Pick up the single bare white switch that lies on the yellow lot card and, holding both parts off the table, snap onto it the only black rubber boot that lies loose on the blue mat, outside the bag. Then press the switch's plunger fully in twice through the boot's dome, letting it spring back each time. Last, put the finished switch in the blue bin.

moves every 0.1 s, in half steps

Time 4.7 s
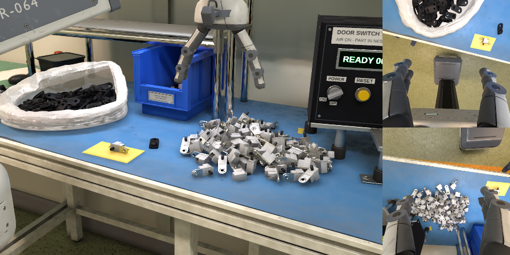C520 R511546439500600500405500531126t500425646i512574647m488574647e494491422 L400530487499600499595501469126t500575645i512426647m488426647e388478467

R499498498 L499498498
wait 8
Rt500501500i500499500m500499500 L499498498t500499500i500501500m500501500
Rt500509500i500491500m500491500 L508504498500502500500t500491500i500509500m500509500
Rt500512500i500488500m500488500 L521512497500506500500t500488500i500512500m500512500
Rt500511500i500489500m500489500 L544528495500510500500t500489500i500511500m500511500
Rt500508499i500490499m500490499 L564542495502514499500t500492500i500511500m500511500
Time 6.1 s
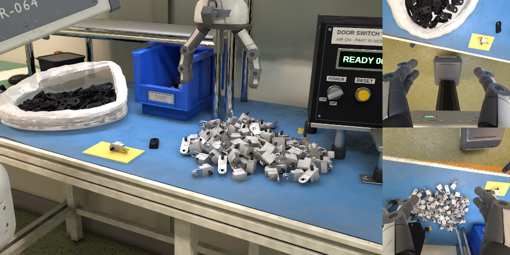C520 R511546439500600500405500531106t500437646i512561647m488561647e494491422 L406535486499600499593501464107t500563646i512439647m488439647e392480467

Rt500507500i500489500m500489500 L586556492502518499500t500493500i500511500m500511500
Rt500506500i500489500m500489500 L601564490499520498500t500494500i500511500m500511500
Rt500506500i500488500m500488500 L610568490499522498500t500494500i500511500m500511500
Rt500507499i500489496m500489496 L611570491501520497500t500494500i500511500m500511500
Rt500508500i500489492m500489492 L608576491502520499500t500493500i500511500m500511500
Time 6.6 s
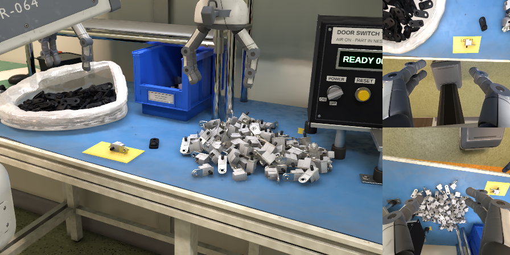C520 R511546439500600500405500531078t500448645i512543645m488543645e494491422 L432552484499600500586500449081t500553646i512455647m488455647e413493466

Rt500508500i500487485m500487485 L603580491502518499500t500492500i500511500m500511500
Rt500509497i500488487m500488487 L593586492501516497500t500491500i500512500m500512500
R497496499t500509493i500489492m500489492 L579590493501514497500t500491500i500511500m500511500
Rt500509490i500497497m500497497 L560588493501510497500t500491500i500505500m500505500
Rt500512487i500496499m500496499 L545578494502508499500t500491500i500504500m500504500
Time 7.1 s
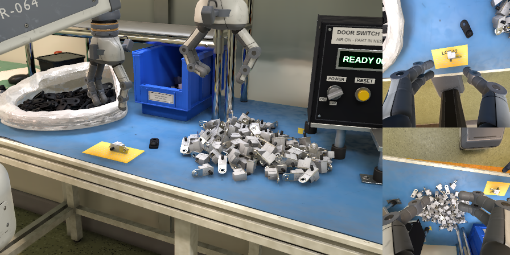C520 R511546439500600500405500531049t500462638i512528631m488528631e494491422 L453574483500600500579500439055t500540646i512469647m488469647e433512466

Rt500511490i500497500m500497500 L528556496t500489500
Rt500508494i500497500m500497500 L515534498499502498500t500497499i500505499m500505499
Rt500505499i500499500m500499500 L506514499t500490498i500510498m500510498
Rt500497504i500496499m500496499 Lt500497499i500502499m500502499
Rt500494502i500499500m500499500 Lt500490498i500504499m500504499
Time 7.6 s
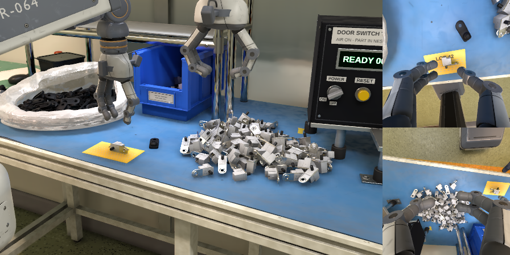C520 R511546439500600500405500531037t500470632i512524630m488524630e494491422 L456581483500600500578500438037t500530645i512475646m488475646e437519466

Rt500503499 Lt500500501i500495501m500495501
Rt500505497i500501500m500501500
hold
hold
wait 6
R496494498 L496496498
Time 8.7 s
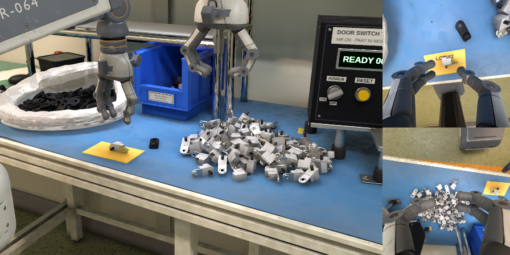C520 R511546439500600500405500531034t500474629i512525630m488525630e494491422 L456581483500600500578500438041t500530646i512471647m488471647e437519466

L496494498
hold
hold
hold
L499504498500502500500
L500514500
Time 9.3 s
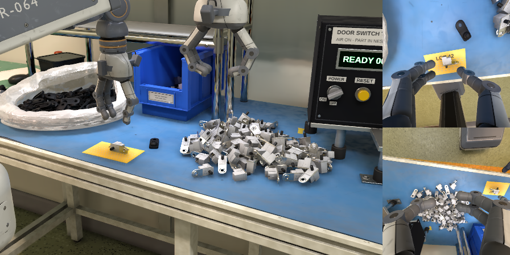C520 R511546439500600500405500531034t500474629i512525630m488525630e493491422 L456581482500600500578500437041t500530646i512471647m488471647e437519466

L500530500501502502500
L502540499503502501500
L501550497502504499500
L501550497
L500546500500502500500
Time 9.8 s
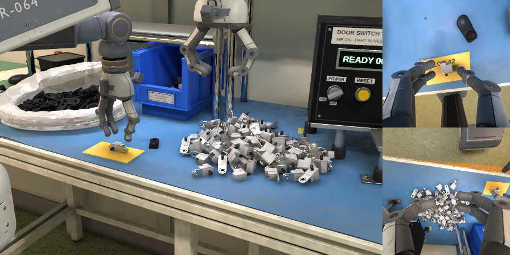C520 R511546439500600500405500531034t500474629i512525630m488525630e493491422 L456593483500600500576500435041t500530646i512471647m488471647e437528466

L500534500
L499522498
L499512498
hold
hold
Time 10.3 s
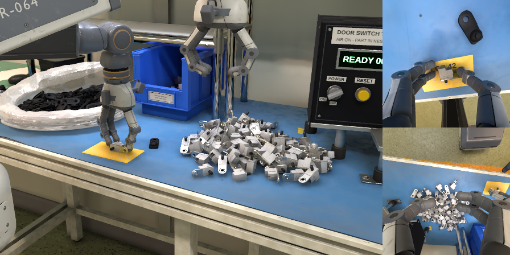C520 R511546439500600500405500531034t500474629i512525630m488525630e493491422 L457597483500600500576500435041t500530646i512471647m488471647e438533466

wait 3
L496504498t500491500i500508500m500508500
L495508496t500487500i500512500m500512500
Lt500487500i500512500m500512500
Lt500495500i500508500m500508500
L497502499t500490497i500506498m500507498
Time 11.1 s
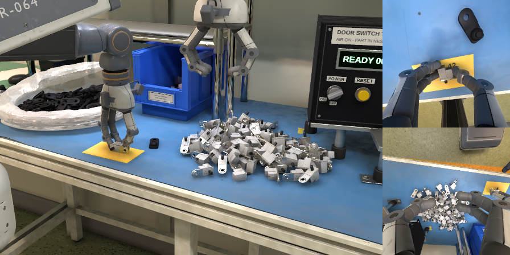C520 R511545439500600500405500531034t500474629i512525630m488525630e493491422 L456598482500600500576500435020t500519646i512483647m488481647e438534465

Lt500482492i500511495m500513495
Lt500476488i500515493m500518492
Li500512495m500519492
Lt500477489i500511496m500522492
L497502499499500498500t500478490
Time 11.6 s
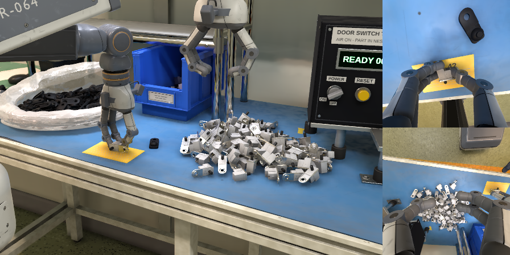C520 R511546439500600500405500531034t500474629i512525630m488525630e493491422 L456598482500600500576501435014t500515644i512489644m488480646e438534465

hold
hold
L497498499
L497492499
L498476501
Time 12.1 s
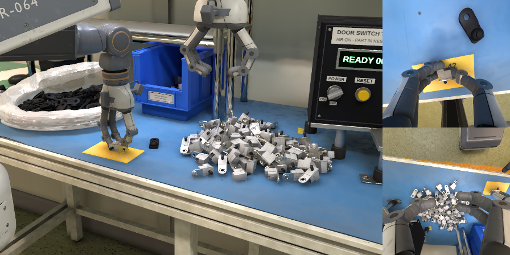C520 R511546439500600500405500531034t500474629i512525630m488525630e493491422 L456598482500600500576500435014t500515644i512489644m488480647e437534466

R496498500 L498460504500496496500t500484493i500506498m500520493
R491502508500498500500 L496438509499490487500t500486494i500505498m500519493
R483508522500494500500 L494422513496482477500
R468518544500490500500 L491410517494474466500
R452530565500486500500 L492410518492468458500
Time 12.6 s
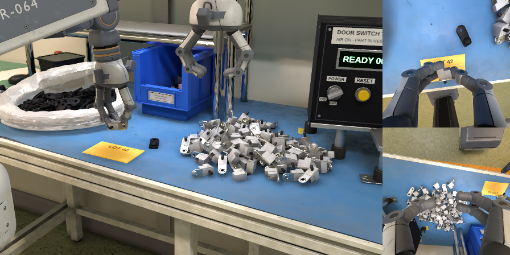C520 R508548443500600500404500528034t500474629i512525630m488525630e491493426 L456583485514599499582487444014t500515645i512488645m488480647e429522468

R437540583500482500500 L490418522490464455500
R430546594502480499500 L492430526487462454500
R428548600502480499500 L492444535483462454500
R429548597500480500500 L492454542479462456500
R431552593500480500500 L490466554476462459500t500484493i500506498m500520492
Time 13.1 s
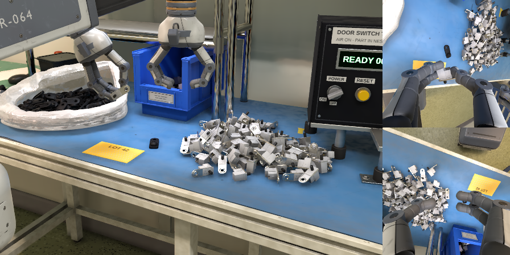C520 R492560466500600499401500512034t500474629i512525630m488525630e478502445 L455567492551586498583450476014t500515645i512488645m488480647e409515474

R436556588503482501500 L491472561471460459500t500486494i500505498m500519493
R445572576503486501500 L490476566466460457500
R454584564501490502500 L492476565463462457500
R462590550500492500500 L492480558464468463500
R471584538502494499500 L492482546470476469500
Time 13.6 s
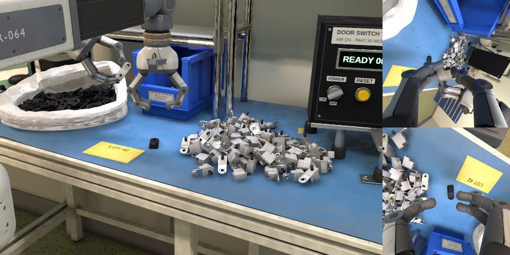C520 R479579484500600499400500500034t500474629i512525630m488525630e468518462 L454561508578563498562424519014t500515645i512488645m488480647e395521487

R481562523502496499500 L495488531478484478500
R489538513 L497490518486490485500
R494516506 L498494508
hold
R499498498500498500500
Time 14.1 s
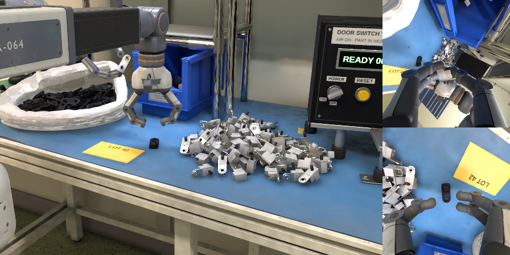C520 R476589488500600500400500498034t500474629i512525630m488525630e466526465 L454559513585553498551420532014t500515645i512488645m488480647e391525492

hold
hold
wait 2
L501496497
R501496497 L500496496
L500496496m500520492
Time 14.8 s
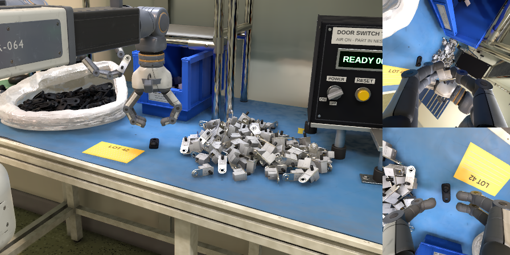C520 R476589488500600500400500497034t500474629i512525630m488525630e466526465 L454559513585553498551420532014t500515645i512488645m488480647e391525491

hold
hold
R499502498
R499510498
R499522498
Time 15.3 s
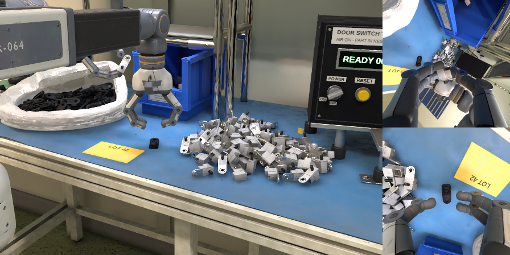C520 R476590488500600500400500497034t500474629i512525630m488525630e466527465 L454559513585553498551420532014t500515645i512488645m488480647e391525491

R500530500503502501500
R500538500
R500540500
R500534500
R499526498
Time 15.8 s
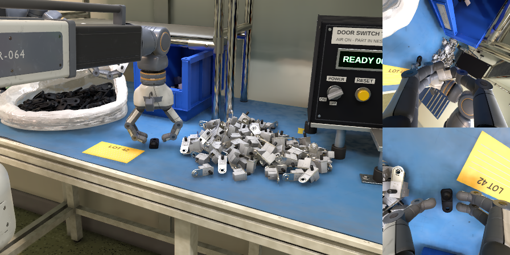C520 R476600489500600501400500498034t500474629i512525630m488525630e467535465 L454559513585553498551420532014t500515645i512488645m488480647e391525491

R499516498
R499510498
hold
hold
hold
Li500504499
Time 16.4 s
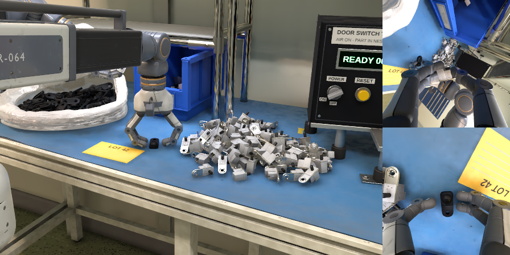C520 R476602488500600501400500498034t500474629i512525630m488525630e467537465 L454559513585553498551420532014t500515645i512488645m488480647e391525491

hold
hold
R497498499t500504500i500495500m500495500
R496500500497498499500
Rt500504500i500495500m500495500
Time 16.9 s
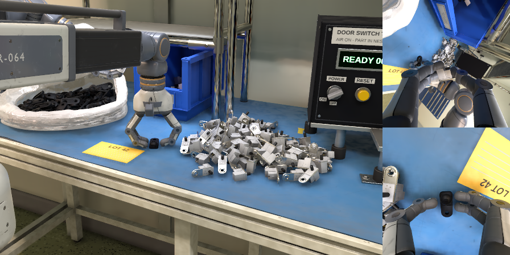C520 R476602489500600500400500498027t500477629i512521630m488521630e466538466 L454559513585553498551420532015t500515645i512488645m488480647e391525491

Rt500503500i500495500m500495500
Rt500503500i500495500m500495500
Rt500503500i500495500m500495500
Rt500504500i500495500m500495500
Rt500499500i500499500m500499500 Lm500521491
Rt500501498i500499499m500499499
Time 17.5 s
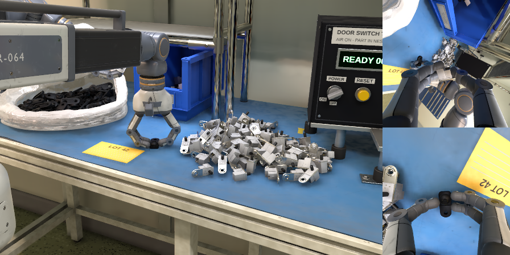C520 R476602489500600499400500497019t500480630i512516631m488516631e466538466 L454559513585553498551420532014t500515645i512488645m488480647e391525491

Rt500502497i500498498m500498498
Rt500503498
Rt500504499i500497499m500497499
Ri500498500
R499494498
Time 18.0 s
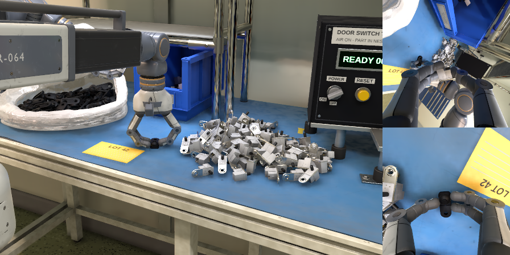C520 R476602489500600499400500498017t500481629i512515630m488515630e466538466 L454559513585553498551420532014t500516645i512488645m488480646e391525491

R499492498i500497499m500497499
R499486498
R499478498m500496499
R497462499505502501500
R496444500514504504500
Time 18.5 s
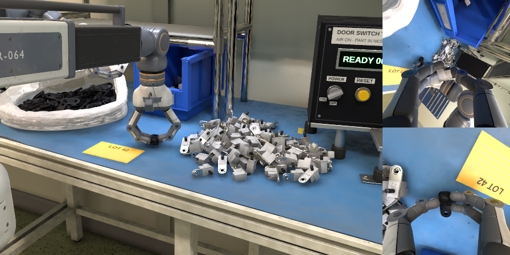C520 R476598489500600500400500498017t500481629i512514630m488515630e466534466 L454559513585553498551420532014t500516645i512488645m488480646e391525491

R493426500525506507500 L502498496
R490414499537508508500 L505500493
R490408499548514511500 L512502489
R492406498556518516500 L519506482501502502500
R495408499559522521500 L527510475
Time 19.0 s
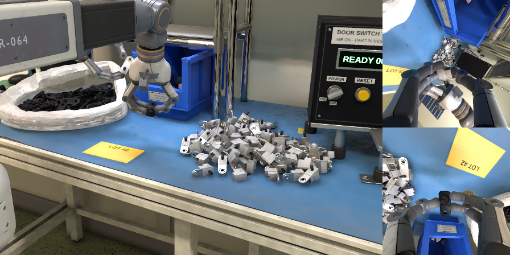C520 R474578490493594533401490506016t500481629i512514630m488514630e467520447 L456560511584554498551420532014t500516645i512488645m488480646e393525490

R496408498560524528500 L533512469504502502500t500487495
R496412498557524530500 L535512468504502502500
R495422499552524530500 L532510472504504502500
R494440506540520525500 L525508479
R493462511530514520500 L516504484
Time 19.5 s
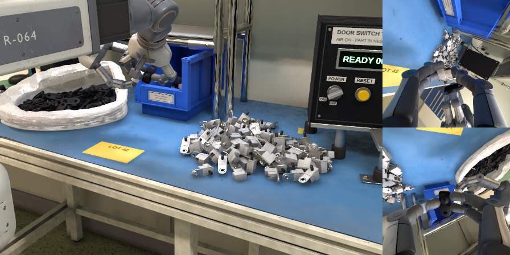C520 R473558491485567572409463515016t500481629i512514630m488514630e468517426 L464564505583555497554421529015t500516645i512488645m488481646e400528485

R493482516519508512500 L508502491
R492498518
R493504516504500502500 L499498498
R494504510
R498502504
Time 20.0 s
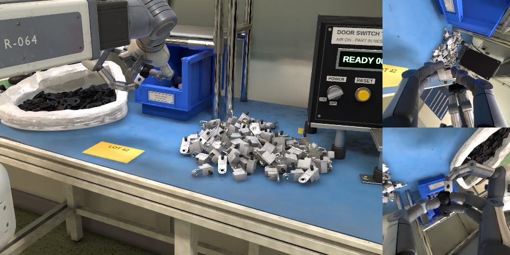C520 R471556495483560579412456515016t500481629i512514630m488514630e468520427 L465564504583555497554421529015t500516645i512488645m488481646e401528484

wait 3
L499496498
hold
hold
R497498499499502498500
R495500499499506498500
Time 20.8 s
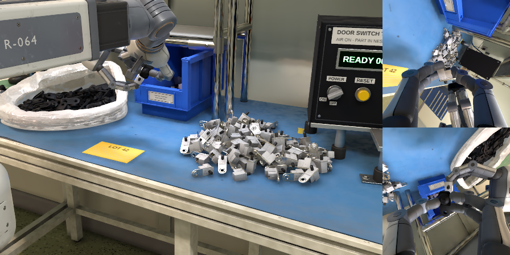C520 R471557496484560578411456516016t500481629i512514630m488514630e467520427 L465564504583555497554421529015t500516645i512488645m488481646e401528484

R490502499500510496500
R485506497500510496500
R484508500501510495500
R487508501501510495500
R491508501
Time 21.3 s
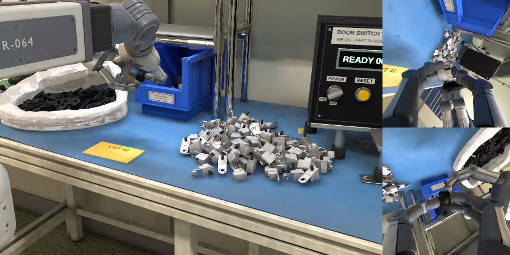C520 R469559496493560580411460523016t500480630i512514630m488514630e460522426 L465564504583555497554421529015t500516645i512488645m488481646e401528484

R493504500500504500500
R497502499 Lt500486494i500503499
R497498499
hold
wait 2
R500498500499500498500
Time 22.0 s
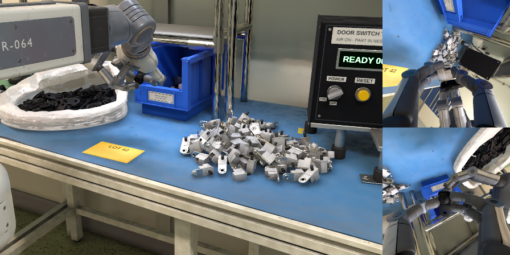C520 R468560496494560580412459524017t500480630i512514630m488514630e459523426 L465564504583555497554421529015t500516645i512488645m488481646e401528484

R498498501
R498498504497500499500
R497500506
R497502506
R497502506
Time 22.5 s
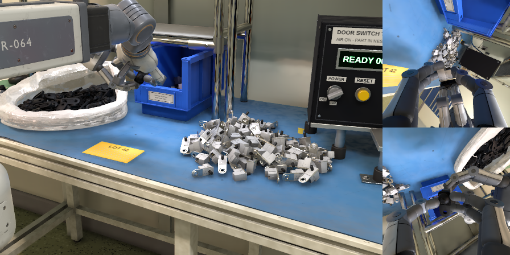C520 R468561498494561579412460525017t500480630i512514630m488514630e459523428 L465564504583555497554421529015t500516645i512488645m488481646e401528484

R496500505
R498500504
hold
hold
hold
Rt500505498i500498501
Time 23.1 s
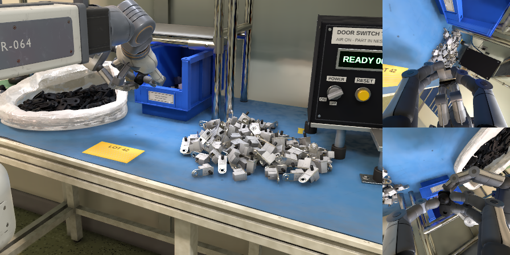C520 R468561499494561579412460525017t500480630i512514630m488514630e459523429 L465564504583555497554421529015t500516645i512488645m488481646e401528484

hold
hold
R497496499499500498500
R497498499
R497498502
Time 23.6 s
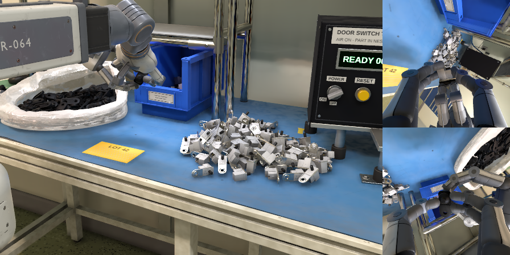C520 R467561499495562578411461525017t500480630i512514632m488514631e458523429 L465564504583555497554421529015t500516645i512488645m488481646e401528484

R497500502
R498500504
R498500504
R498500504 Lt500483493i500504499m500522490
Ri500498498 Lt500482492i500505498m500523489
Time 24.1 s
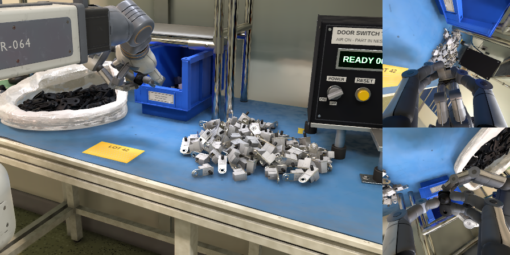C520 R467562500495562578411461525017t500480630i512514631m488514631e458523430 L465564504583555497554420529015t500516645i512488645m488481646e401528484

Lt500485493i500503499m500521490
Lt500482493i500505499m500523490
Lt500480491i500507498m500525489
Lt500479490i500508497m500526488
R497498499
Li500507497
Li500506498
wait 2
R498500501t500509495i500495498m500494497
R498500504t500513492i500491496m500491495
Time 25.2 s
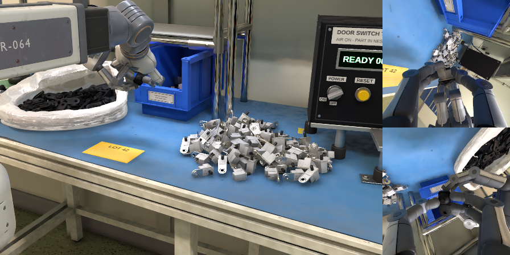C520 R467562500495562578411461525017t500480630i512514630m488514630e458523430 L465564504583555497554421529014t500516645i512489645m488481646e401528484

R497502506t500516490i500489494m500488494
R495504507
R494506510t500517490i500488494
R494508513i500488495
R493508516 L500494493500502500500
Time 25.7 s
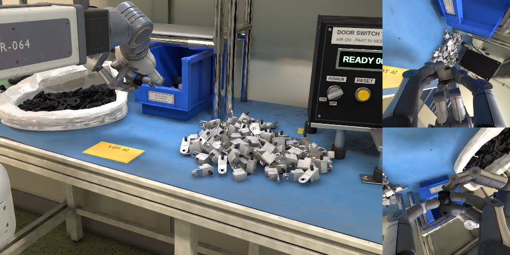C520 R467563501495562578411461525017t500480630i512514630m488514630e458524431 L465565505583555498554421529014t500516645i512489645m488481646e401528484

R494510517
R493508516
Lt500479489i500511494m500520493
hold
L504490484
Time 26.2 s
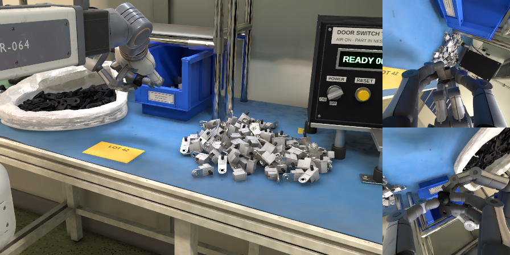C520 R466563502495562578411461525017t500480630i512514629m488514629e458524432 L465565506583556498554421528014t500515645i512488644m488480646e401528485

hold
R495506512500500500500
R494510517
R491512521
R491514524
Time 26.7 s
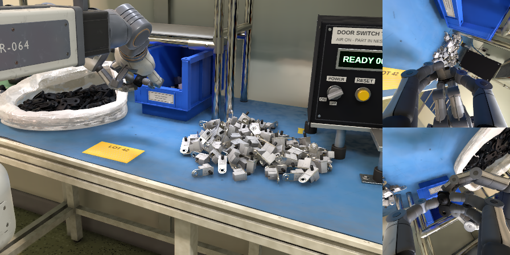C520 R466564503495562579411461525017t500479631i512513628m488513628e457525432 L465565506583556499554421528014t500515645i512488644m488480647e401528485

R492514523
hold
hold
hold
R497504511
R498500504
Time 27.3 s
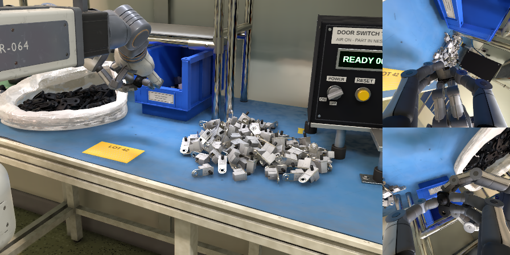C520 R466564503496562578411462525017t500478630i512513628m488513628e457525433 L465565506583556499554421528014t500515644i512488644m488479647e401528485

R500496496
R502494492
R502492492
R502492492
R500492493500500500500i500488494 Lt500479489m500522492
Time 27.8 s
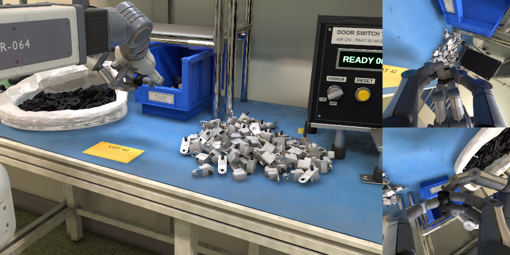C520 R467562500495562578411461525017t500480631i512513630m488513630e458524430 L465564504583556497554421528013t500515644i512489644m488479647e402528484

R500492493m500488494
hold
R501496497
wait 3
Rt500509495i500493497m500493497
Rt500499500i500499500m500499500
Rt500498500i500501500m500501500
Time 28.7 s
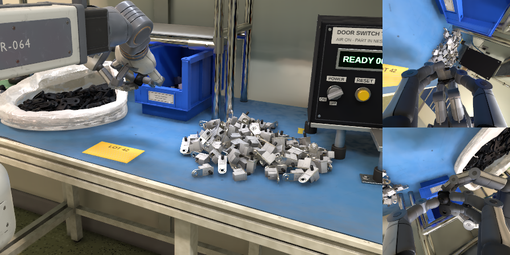C520 R467562499495562578411461525017t500479631i512513630m488513630e458524430 L466564504583556497554421528013t500515644i512489644m488480647e402528484

Rt500497500i500503500m500503500
Rt500496500i500505500m500505500 Lt500484492i500506498m500517494
Rt500495499i500508500m500507500 Lt500486494i500505499m500516495
Rt500498499m500506500
Rt500501499 Li500507498
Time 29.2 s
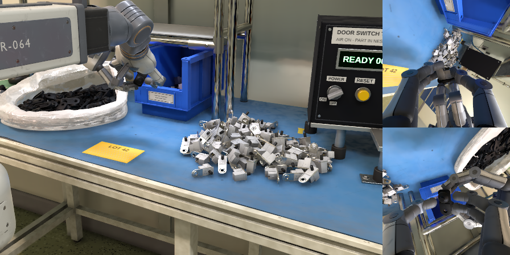C520 R467562499495562578411461525029t500474631i512520630m488520630e458523430 L465564504583556497554421528014t500514644i512488645m488479647e401528484

Rt500502499
hold
R500496496
R500494493t500501500
R500490488
R500486484
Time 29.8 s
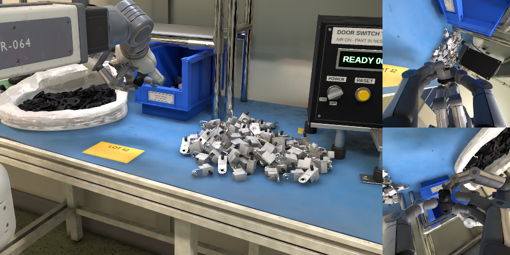C520 R467561498495562578411461525028t500477630i512522630m488522630e458523429 L465564504583555497554421528014t500515644i512488645m488479647e401528484

R499486482
R496488486
R495492491
hold
hold
